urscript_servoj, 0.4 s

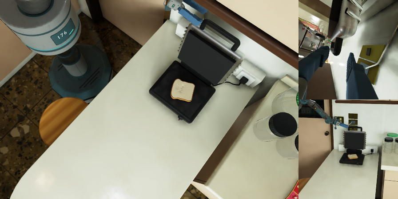R joints -33 37 102 29 -31 -23, 718 371 383, 89 28 -35, -32 95 -6, 52. Torso joints 258. Camera 919 -254 1163, -16 23 -96, 78 63 2
servoj([-0.5735, 0.6414, 1.7788, 0.4997, -0.5421, -0.4041])
rq_move(109)
set_torso([0.258])

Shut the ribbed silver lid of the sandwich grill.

servoj([-0.5152, 0.7348, 1.6407, 0.4298, -0.4850, -0.3733])
